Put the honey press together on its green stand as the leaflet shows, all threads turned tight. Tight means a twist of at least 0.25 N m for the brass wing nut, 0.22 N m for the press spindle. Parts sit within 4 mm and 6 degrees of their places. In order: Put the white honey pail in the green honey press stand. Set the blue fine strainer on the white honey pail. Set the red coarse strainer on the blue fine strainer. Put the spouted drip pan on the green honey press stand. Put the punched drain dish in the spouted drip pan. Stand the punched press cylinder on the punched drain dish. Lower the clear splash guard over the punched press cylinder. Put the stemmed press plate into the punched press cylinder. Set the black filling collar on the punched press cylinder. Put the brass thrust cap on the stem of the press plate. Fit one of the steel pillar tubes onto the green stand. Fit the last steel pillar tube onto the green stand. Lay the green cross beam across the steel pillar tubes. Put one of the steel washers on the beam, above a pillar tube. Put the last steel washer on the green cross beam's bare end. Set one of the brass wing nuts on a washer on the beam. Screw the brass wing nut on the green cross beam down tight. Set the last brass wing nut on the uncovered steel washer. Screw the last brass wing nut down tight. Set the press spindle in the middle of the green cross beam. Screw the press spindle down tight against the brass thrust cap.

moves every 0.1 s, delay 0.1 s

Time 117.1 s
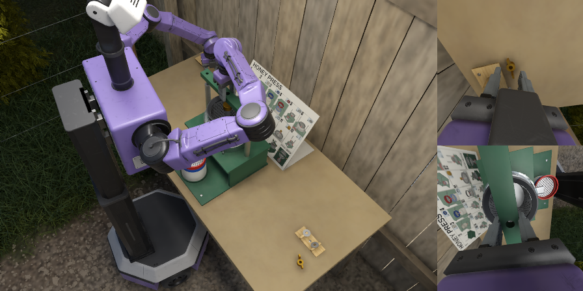C553 R507762499500600500418500442036e524700417 L488841614500600500402500481040e425737588

hold
R497499499501500498500
R497502498503500496500
R497504498
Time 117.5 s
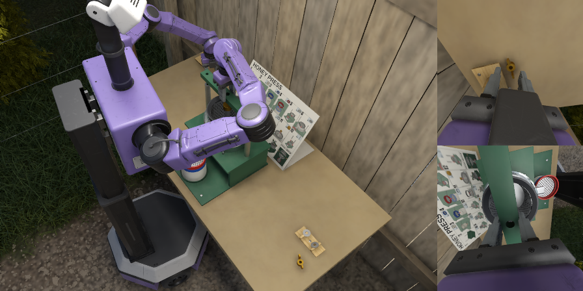C553 R506763499502600501418502442036e524701417 L488841614500600500402500481040e425737588

R498505498
R498506498
R497507498
hold
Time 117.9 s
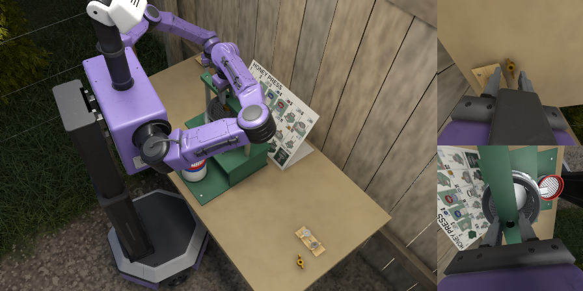C553 R507765499504600503419505442036e525701417 L488841614500600500402500481040e425737588

hold
hold
R497497498
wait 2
R498500499499500501500
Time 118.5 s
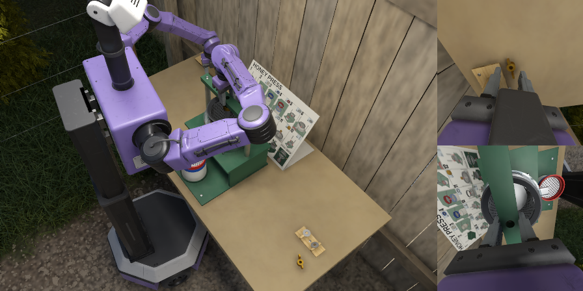C553 R507767499504600503419505442036e525702417 L488841614500600500402500481040e425737588

R498504499498500502500
R499506500498500503500
R499507500498500503500
hold
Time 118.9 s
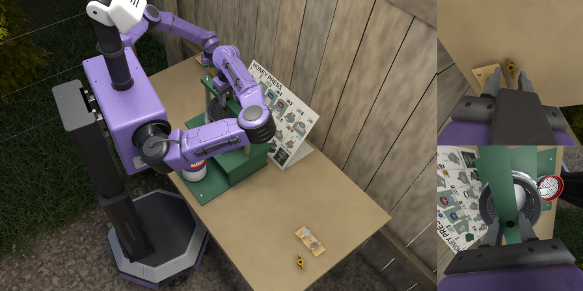C553 R507770499501600501419501442036e525704418 L488841614500600500402500481040e425737588

hold
hold
R500501500500500500515
hold
hold
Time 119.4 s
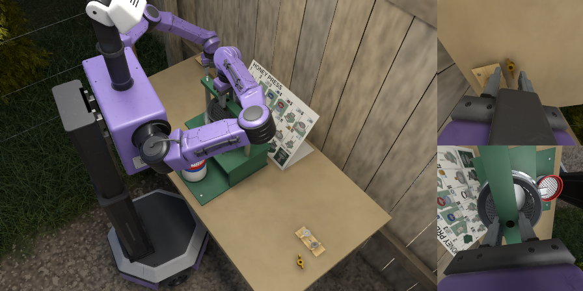C553 R506770499500600500419500442036e525704418 L488841614500600500402500481040e425737588

hold
hold
hold
R499498499
R500488499
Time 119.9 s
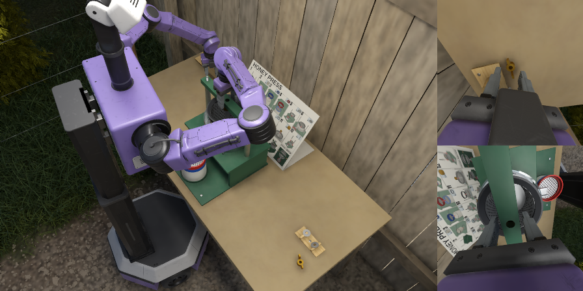C553 R507770499500600500419500442051e526704418 L488841614500600500402500481040e425737588

R502476497
R511470484498500499500e496486484
R521470469496500498500e497487471
R531474454495500497500e497490459
